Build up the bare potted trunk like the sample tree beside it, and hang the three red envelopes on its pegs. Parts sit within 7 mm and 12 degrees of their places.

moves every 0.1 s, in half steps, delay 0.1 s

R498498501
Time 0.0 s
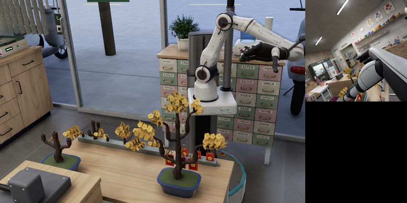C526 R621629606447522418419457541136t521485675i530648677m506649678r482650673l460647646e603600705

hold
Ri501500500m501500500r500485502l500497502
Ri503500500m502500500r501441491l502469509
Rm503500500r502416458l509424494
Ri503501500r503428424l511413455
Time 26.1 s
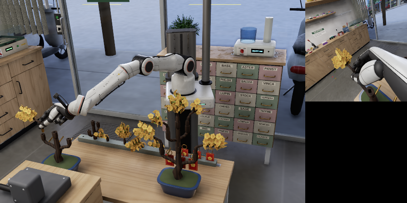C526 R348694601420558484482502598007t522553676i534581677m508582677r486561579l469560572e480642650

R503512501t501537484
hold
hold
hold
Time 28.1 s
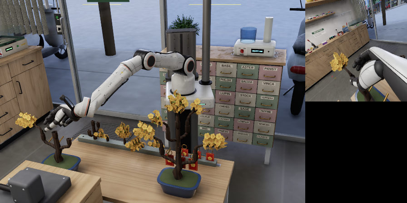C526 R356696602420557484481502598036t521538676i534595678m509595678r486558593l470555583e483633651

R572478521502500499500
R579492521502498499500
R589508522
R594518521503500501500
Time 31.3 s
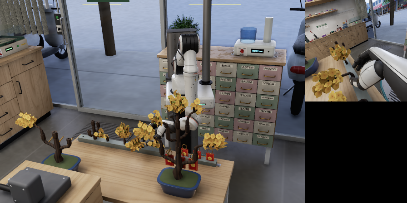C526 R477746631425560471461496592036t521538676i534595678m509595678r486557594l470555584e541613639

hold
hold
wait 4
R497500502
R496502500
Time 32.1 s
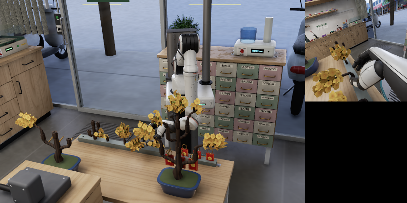C526 R477746630425560471461496592036t521538676i534595678m509595678r486557594l470555584e541612640

hold
hold
hold
R492504498t500505500i500495500m500495500
R484512493
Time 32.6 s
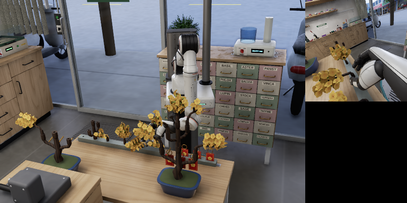C526 R477746630425560471461496592036t521538676i534595678m509595678r486557594l470555584e541613639

R481514493497502499500i500495500m500495500
R484512493t500504500i500495500m500495500
R489508498i500495500m500495500
Rt500504500i500494500m500495500
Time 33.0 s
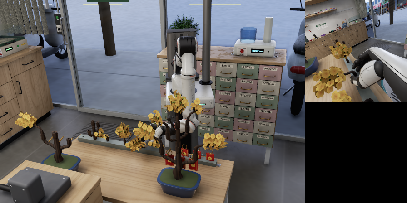C526 R473749629425560471462497593025t521543676i534589678m509589678r486557594l470555584e538615638

Rt500504500i500494500m500495500
Rt500504500i500494500m500494500
R500500500t500504500i500494500m499494500
Rt500504500i500494500m499494500
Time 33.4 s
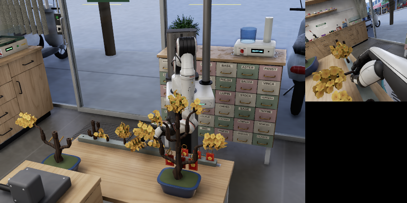C526 R473749629425560471462497592014t522548677i534582678m510584678r486557594l470555584e537616637

Rt500499500i500494500m499499499
Rt500506498i499496498m500495497
Rt502522493i497491496m499488494r500501497l501501498
Rt504536485i496486493m499481491r500500496l501501496
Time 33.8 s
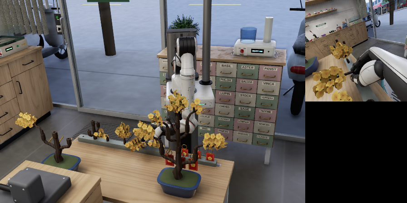C526 R473749629425560471462497592009t521549677i534576678m509582678r486557594l470555584e537616637

Rt505539483i496484493m498479490r500500496
Ri496483493r500500496l501501496
R500492500t503530487i497486494m498481491r500500496l501501497
R501486502t503529489m499482492r500501496l501501497
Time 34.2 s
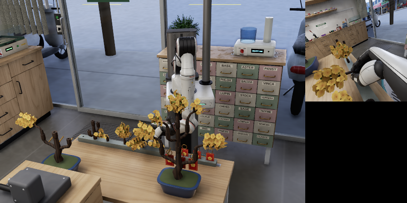C526 R473749628425560471462497592005t522553676i533576677m509582678r486557589l470556580e537616637

R501474502t503528489i497487494r500501496l500501497
R500466500t502525491i497489496m498484493r500501496l500501497
R498466501t503527489i497488495m498483492r499501496l500501497
R498470501t503531487i497486494m498481491r499501496l500501497
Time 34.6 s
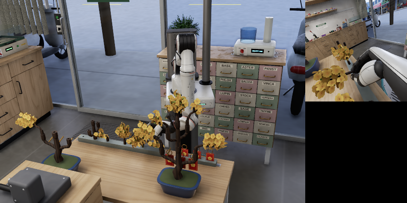C526 R473744628426560471462497592005t522552676i533575677m510582678r486558584l470558576e538611641

R499482503t504535485i496484493m499479490r499501497
Rt504537484i496484493m498478489r500502498l500501498
Rt503534486i496485494m498480490l500501499
Rt502527490i497489496m498483492r500502498
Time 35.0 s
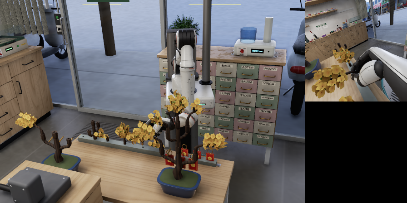C526 R473741629426560471462497592005t522552676i534575677m510582678r486559580l469559573e538608643

R499498498t502525490m499484492r499502499
R491490494498492501500
R484482489500484500500
R477474482500474500500t502528490i497488495m499483492
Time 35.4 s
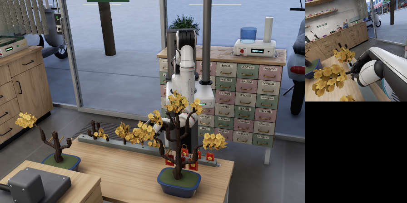C526 R472740627426560469460498592005t521552676i533576678m509581678r485561579l469560572e537607644

R470466474500466500500t502527490m499484492
R467462471502464499500t503529488i497487494m499482491
R467462471502464499500t503533486i497485493m499481490
R467462471499464498500t504537484i497484493m499479489
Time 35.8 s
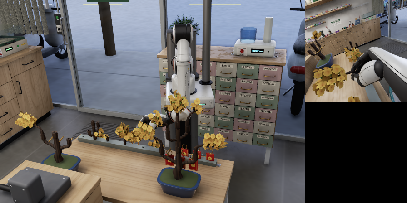C526 R467735622434560456443497582005t521552676i533575678m508581678r485561579l469560572e534600650

R466462469499462498500
R467462471502464499500
R465462470502466499500
R461464472500468500500
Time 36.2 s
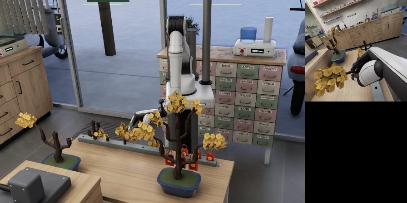C526 R461727614449561440422498563004t521552676i534575677m509581678r485561579l469560572e527592661

R459468476500470500500
R451468479500470500500
R442470482500474500500
R432474486500478500500
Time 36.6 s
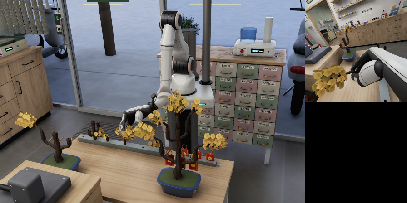C526 R452719607467562429408498540004t521552676i534575677m509581678r485561579l469560572e520587672

R426474488500480500500
R414472488498482501500
R406468486498484501500
R401464485498486501500
